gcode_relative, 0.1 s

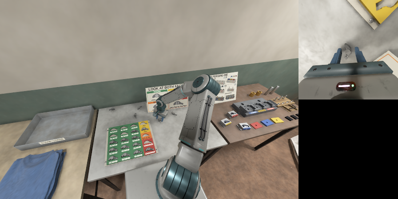R 532 -99 19, 0 0 -100, 72 69 0, 42. Base. Camera 4 130 787, 71 -18 -68, -24 -97 0

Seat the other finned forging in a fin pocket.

G91 G1 X0.1 Y0.0 Z0.0 A0.1 B0.5 C0.0 S2.2
